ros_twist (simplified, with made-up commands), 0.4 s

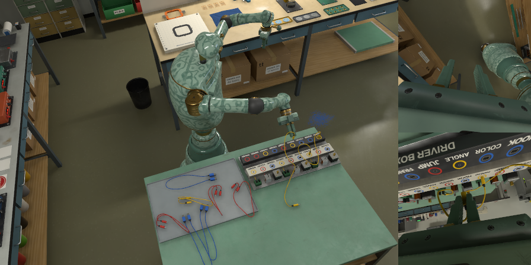R 588 -163 125, 38 -69 -61, 87 49 0, 9. L 360 500 265, 0 0 -100, -23 -97 0, 41. Base. Camera 445 -1423 1640, -21 61 -77, 97 21 -9

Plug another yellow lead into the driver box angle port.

right_twist: {linear: {x: 0.000, y: 0.000, z: -0.003}, angular: {x: 0.02, y: 0.02, z: -0.01}}
right_gripper: {position: 0.000}
left_twist: {linear: {x: 0.000, y: 0.000, z: 0.000}, angular: {x: 0.00, y: 0.00, z: 0.00}}
left_gripper: {position: 0.041}
cmd_vel: {linear: {x: 0.000, y: 0.000}, angular: {z: 0.000}}
